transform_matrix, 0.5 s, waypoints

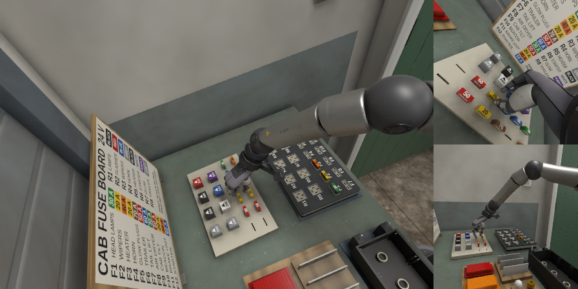R 560 -446 70, 0 1 -100, 100 3 0, 9, tips 13 24 105, 13 55 106, 5 37 62, -8 34 55. Base. Camera 619 -99 737, -7 -64 -77, -93 32 -19
matrix: -0.030 1.000 -0.002 0.560 1.000 0.030 0.006 -0.446 0.006 -0.002 -1.000 0.070; gripper: 0.009; thumb: 0.013 0.024 0.105; index: 0.013 0.055 0.106; middle: 0.005 0.037 0.062; ring: -0.008 0.034 0.055
base: 0.000 0.000 0.000

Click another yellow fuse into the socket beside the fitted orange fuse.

matrix: -0.030 1.000 0.004 0.566 1.000 0.030 0.005 -0.447 0.005 0.004 -1.000 0.048; index: 0.012 0.055 0.106
